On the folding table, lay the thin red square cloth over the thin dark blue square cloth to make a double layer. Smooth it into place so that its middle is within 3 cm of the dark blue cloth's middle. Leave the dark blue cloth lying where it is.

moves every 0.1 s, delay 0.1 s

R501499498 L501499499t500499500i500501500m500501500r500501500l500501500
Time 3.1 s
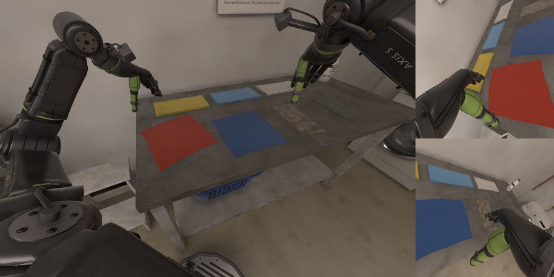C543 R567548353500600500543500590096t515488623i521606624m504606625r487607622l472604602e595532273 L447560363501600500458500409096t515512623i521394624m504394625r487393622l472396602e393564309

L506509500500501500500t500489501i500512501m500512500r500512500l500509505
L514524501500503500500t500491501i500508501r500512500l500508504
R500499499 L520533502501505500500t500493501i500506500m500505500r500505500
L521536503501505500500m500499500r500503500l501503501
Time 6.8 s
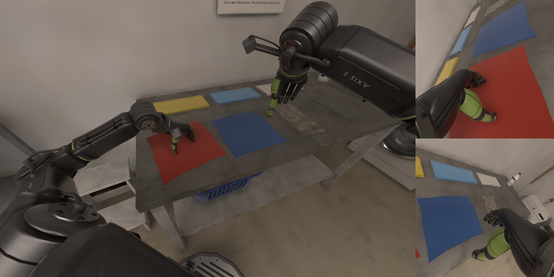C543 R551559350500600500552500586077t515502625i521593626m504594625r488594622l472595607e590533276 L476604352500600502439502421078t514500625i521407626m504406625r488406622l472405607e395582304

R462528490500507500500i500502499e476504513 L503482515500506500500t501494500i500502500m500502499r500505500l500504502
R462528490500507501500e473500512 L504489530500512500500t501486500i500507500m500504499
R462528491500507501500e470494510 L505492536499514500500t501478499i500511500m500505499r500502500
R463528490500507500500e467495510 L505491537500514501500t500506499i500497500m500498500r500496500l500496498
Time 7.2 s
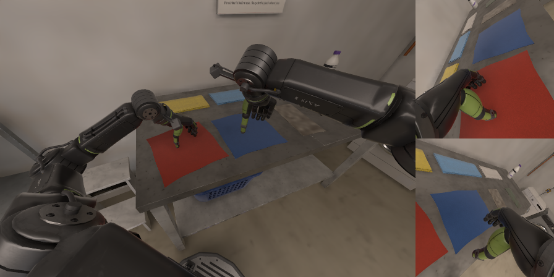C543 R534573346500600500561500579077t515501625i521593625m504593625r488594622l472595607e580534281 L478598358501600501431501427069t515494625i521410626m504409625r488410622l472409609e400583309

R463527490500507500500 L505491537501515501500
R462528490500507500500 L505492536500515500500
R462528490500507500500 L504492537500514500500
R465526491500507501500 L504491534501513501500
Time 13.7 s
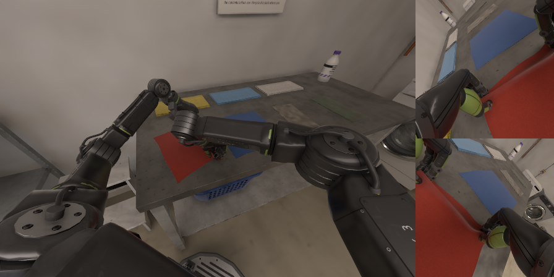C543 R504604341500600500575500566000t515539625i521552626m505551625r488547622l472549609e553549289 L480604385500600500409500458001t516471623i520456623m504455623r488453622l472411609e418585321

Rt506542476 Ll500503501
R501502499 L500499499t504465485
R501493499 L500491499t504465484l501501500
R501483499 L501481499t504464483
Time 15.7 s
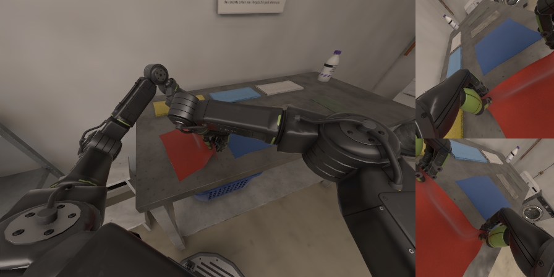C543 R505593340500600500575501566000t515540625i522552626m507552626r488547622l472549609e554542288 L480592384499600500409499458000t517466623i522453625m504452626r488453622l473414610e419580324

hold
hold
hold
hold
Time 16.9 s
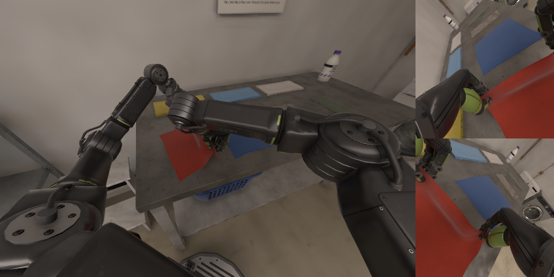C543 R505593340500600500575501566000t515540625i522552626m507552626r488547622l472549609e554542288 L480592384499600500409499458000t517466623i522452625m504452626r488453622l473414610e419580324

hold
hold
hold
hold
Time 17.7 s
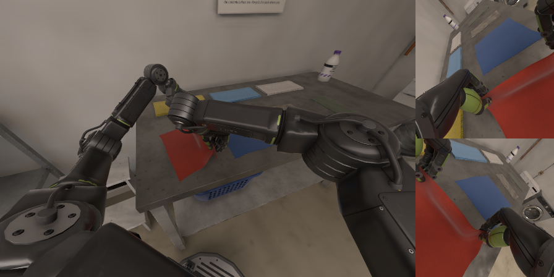C543 R505593340500600500575501566000t515540625i522552626m507552626r488547622l472549609e554542288 L480592384499600500409499458000t517466623i522453625m504452626r488453622l473414610e419580324

hold
hold
hold
hold
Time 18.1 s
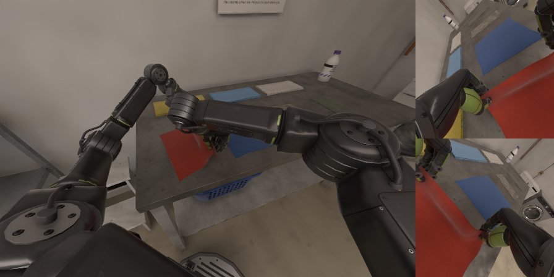C543 R505593340500600500575501566000t515540625i522552626m507552626r488547622l472549609e554542288 L480592384499600500409499458000t517466623i522453625m504452626r488453622l473414610e419580324

R505480499505501501500e506485497 L505480501
R509463500510502502500e511472494 L510462503501502499500
R513459499511503503500e515469491 L517457503501503499500
R516464499510504504500e515470490 L523463504500504500500
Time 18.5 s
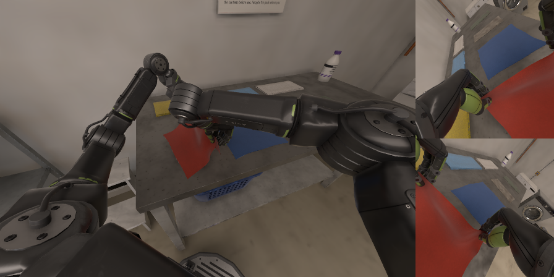C543 R507583341498600509577496564000t515540625i522552626m507552626r488547622l472549609e557536287 L483582385501600500409501459000t517466623i522453625m504452626r488453622l473414610e423576327

R521474501507506502500e514478491 L531474507500506500500
R526486503502508501500 L538486509501508500500
R530495505500507500500 L542495509501507500500
R534499506500505499500 L542499509501505500500
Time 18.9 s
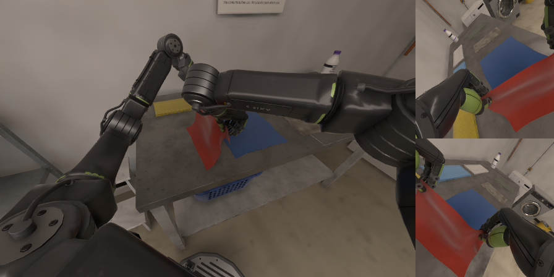C543 R517573343496598517583494556000t515540625i522552626m507552626r488547622l472549609e564526283 L498573389501600500405501469000t517466623i522453625m504452626r488453622l473414610e437568333

R538501507500503499500 L542500510501503500500
R537501509500502499500 L539500510
R524500506 L524500505
L507499501
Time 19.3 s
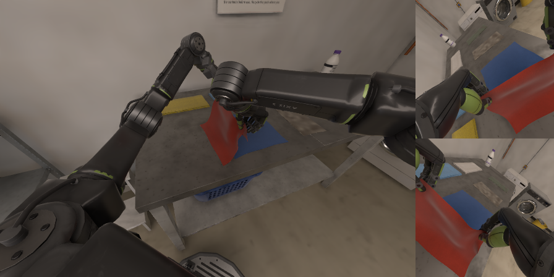C543 R532574346498598517585493552000t515540625i522552626m507552626r488547622l472549609e573527281 L515574393500600500404500472000t517466623i522453625m504452626r488453622l473414610e453562336

L499498499
hold
hold
hold
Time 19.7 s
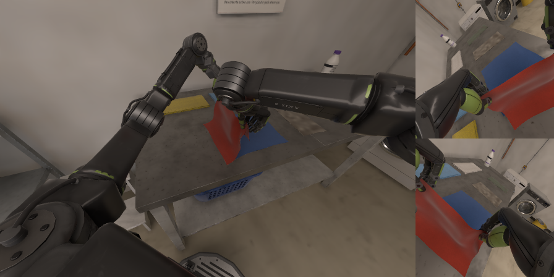C543 R532574347499598517585492552000t515540625i522552626m507552626r488547622l472549609e574527281 L515573394501600501404501472000t517466623i522453625m504452626r488453622l473414610e455562336

hold
R501500499 L501499499
hold
hold
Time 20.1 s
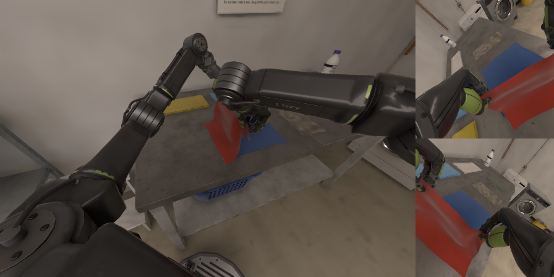C543 R533575347498598517585492552000t515540625i522552626m507552626r488547622l472549609e574527281 L515574394501600501404501472000t517466623i522453625m504452626r488453622l473414610e454562336

L501498498
hold
hold
hold
hold
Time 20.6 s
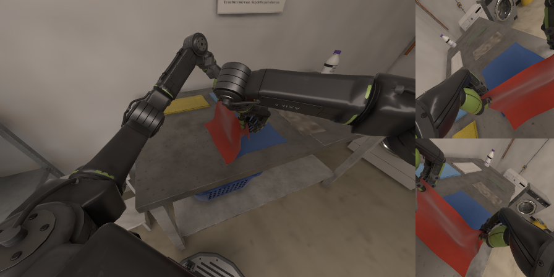C543 R532575347498598517585492552000t515540625i522552626m507552626r488547622l472549609e574527281 L516573394501600501404501472000t517466623i522453625m504452626r488453622l473414610e455562336

hold
hold
hold
hold
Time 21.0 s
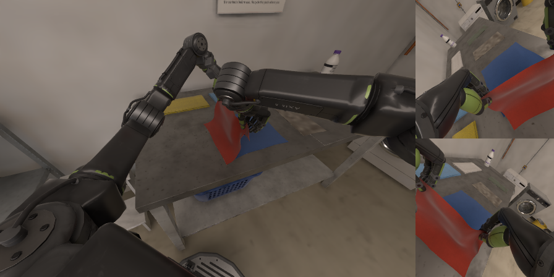C543 R532575347498598517585492552000t515540625i522552626m507552626r488547622l472549609e574527281 L516573394501600501404501472000t517466623i522453625m504452626r488453622l473414610e455562336

hold
hold
hold
hold
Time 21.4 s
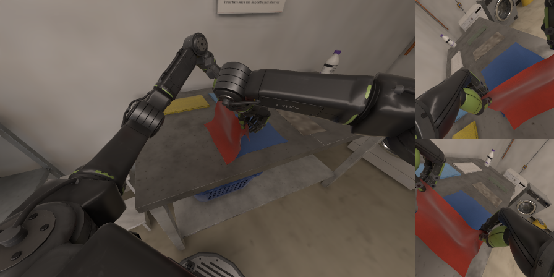C543 R532575347498598517585492552000t515540625i522552626m507552626r488547622l472549609e574527281 L516573394501600501404501472000t517466623i522453625m504452626r488453622l473414610e455562336

hold
hold
hold
hold
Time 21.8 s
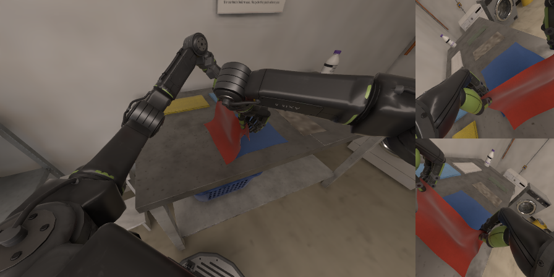C543 R532575347498598517585492552000t515540625i522552626m507552626r488547622l472549609e574527281 L516574394501600501404501472000t517466623i522453625m504452626r488453622l473414610e455562336

hold
hold
hold
hold
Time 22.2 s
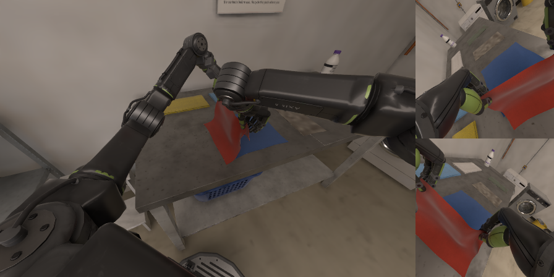C543 R532575347498598517585492552000t515540625i522552626m507552626r488547622l472549609e574527281 L516574394501600501404501472000t517466623i522453625m504452626r488453622l473414610e455562336

hold
hold
hold
hold
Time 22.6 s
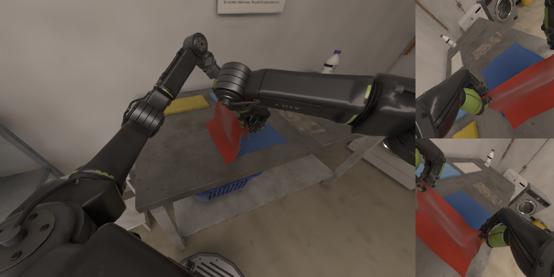C543 R532575347498598517585492552000t515540625i522552626m507552626r488547622l472549609e574527281 L516574394501600501404501472000t517466623i522453625m504452626r488453622l473414610e455562336

hold
hold
hold
R503499500500500499500 L502499500500501499500
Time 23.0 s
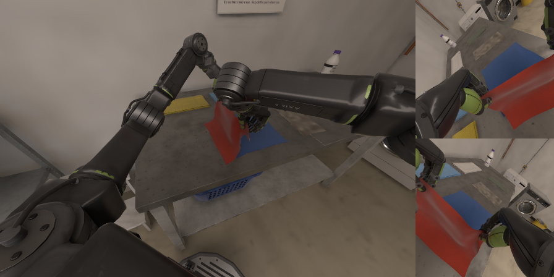C543 R532575347498598517585492552000t515540625i522552626m507552626r488547622l472549609e574527281 L516573394501600501404501472000t517466623i522453625m504452626r488453622l473414610e455562336

R512498507499500496500 L511499507502500496500
R522499515498500493500 L521499514504500494500
R526502517496500492500e496507504 L526502515504500493500
R526506515495500492500e498515506 L526506513504500494500
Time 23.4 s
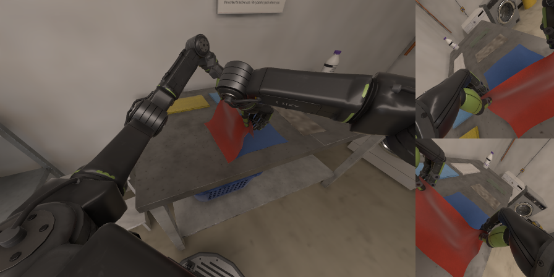C543 R538574351504599515584488552000t515540625i522552626m507552626r488547622l472549609e574527281 L521574398506600503404507472000t517466623i522453625m504452626r488453622l473414610e459561336

R524512511496500493500e500516506 L524511510504500494500
R522515508499500493500e504517504 L522515507504500494500
R521517506501501493500e507521503 L520518506504499494500
R519519505503501494500e508524503 L519519505504500494500
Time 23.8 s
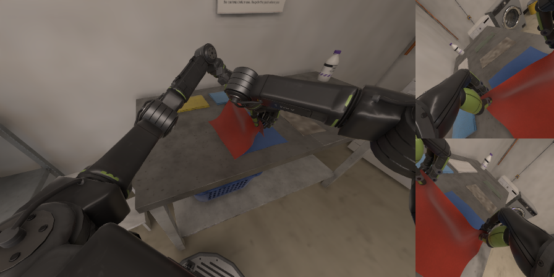C543 R549580356515598510583482553000t515540625i522552626m507552626r488547622l472549609e574533283 L531579403515599508405517473000t517467623i522453625m504452626r488453622l473414610e465561334

R517521504504500494500e509525502 L516520504505500493500
R514521503504500493500e506520501 L514520502505500493500
R512521503505500493500e504519501 L511520502504500493500
R509521502504500494500e503523501 L510520502504500493500
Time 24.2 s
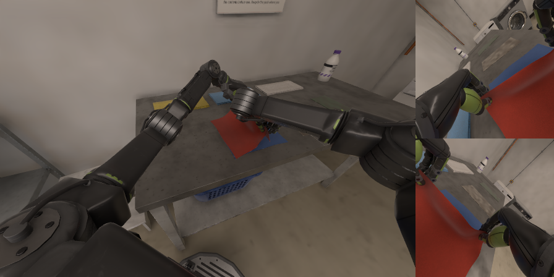C543 R556589359525596514581472551000t515540625i522552626m507552626r488547622l472549609e577543284 L539588406525596514407528474000t518467623i522453625m504452626r488453622l473414610e467569333

R505519500503500496500 L505519500
R501515499 L501515498
R499511498 L499511497
R498509497 L498508497
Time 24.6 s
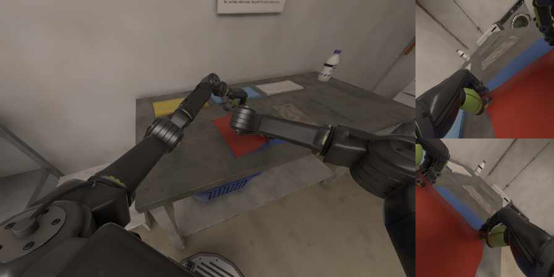C544 R559597360531593518579464550000t515540625i522552626m507552626r488547622l472549609e578550284 L542597407530594517409534475000t518467623i522453625m504452626r488453622l473414610e467575332

R497507497 L497506497
R498504498t506541477i497478489 L497504498t502467485i496521489
Rt504528486i498488494m498495496r499507501l498507501 Lt501477490i498511494m501503496r499493501l500502500
Rt501501497i499507499m498510499r499516501l498516502 Lt498498499i499490501m500484501r499481501l500505500
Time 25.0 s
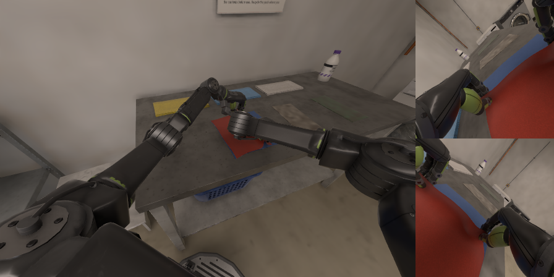C543 R558600360531593518579464550000t515540625i522552626m507552626r488547622l472549609e577552285 L541600406530594517409534475000t518467623i522452625m504452626r488453622l473414610e466577331

R501500498t500481500i500522501m498520500r499524500l499523501 L500498498t498512501i499476501m500473502r499477501l499505500
R501499498t501477500i499518500m498518500r500517500l502521499 L500497498t497517502i499477501m500479500r500483499
R500497498i500516499m499513500r501509499 L500497498i499481500m500487499
Rt500492500i500505499r501506499 L501497498t499506500i500492499r501494499l501503499
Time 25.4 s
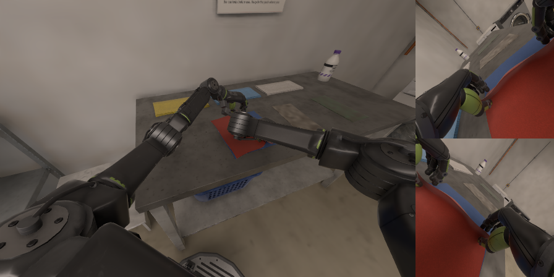C543 R558601360531594518579465550028t515527624i521570627m504570625r486569623l471571610e577552285 L540600406530594517409534475029t516475624i521433626m504429627r487431623l472420610e466578331

R500497499t500499500 L501497498t500501500i500498500
R501497499 L501497498
L500497498
R501497498 L500497498m500501500
